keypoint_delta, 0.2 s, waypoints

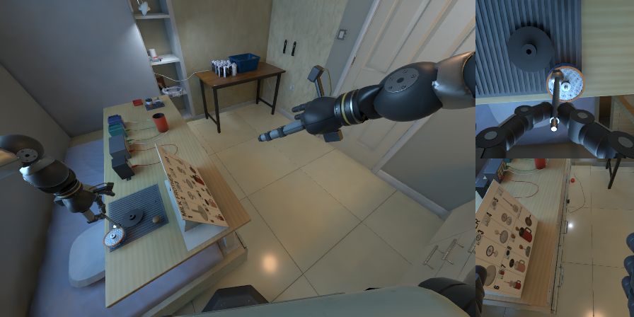R 123 241 360, -51 63 59, 76 0 65, 126, tips 0 -75 145, 23 74 147, 0 74 147, -23 74 147. L -498 555 266, 0 100 0, 38 0 -93, 2, tips 0 11 144, 23 -79 145, 0 -9 146, -23 -83 143. Base. Camera 739, 0 71 70, 100 0 0

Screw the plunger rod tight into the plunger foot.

R500500500 L487499476503500506498500493t500487494i500499500m500521489r500502501 B500500500
